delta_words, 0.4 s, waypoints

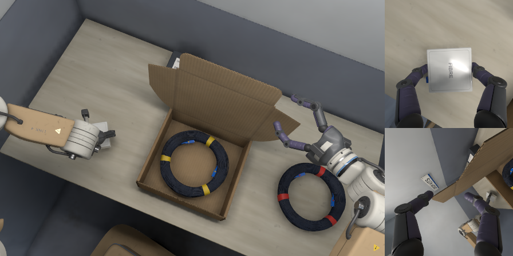R 283 673 294, -53 30 79, -28 82 -50, 63, tips 0 -40 146, 0 40 146. L -230 1015 341, -8 91 41, 98 0 20, 80, tips 0 50 146, 0 -46 147. Base. Camera 1864, 8 93 35, 100 -9 0

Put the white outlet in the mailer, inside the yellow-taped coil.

R right 0 tipaway 0 open 1t500500500i500500500 L right 27 up 58 near 1 cw 4 close 15t500477498i500532494 B500500500
